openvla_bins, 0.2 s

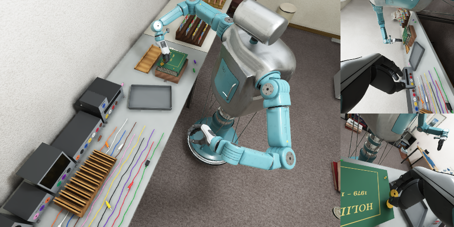R -36 -373 1385, -5 55 83, 46 75 -47, 18, tips 15 29 124, 24 61 126, 6 61 125. L 96 107 909, -71 28 64, 4 93 -36, 15, tips 15 -32 125, 24 -62 125, 6 -62 126. Base. Camera 1110, 5 -55 -83

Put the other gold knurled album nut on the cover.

128 128 128 128 128 128 8 128 128 128 128 128 128 128 128 128 128 128 128 128 128 128 41 128 128 128 128 128 128 128 128 128 125 131 128
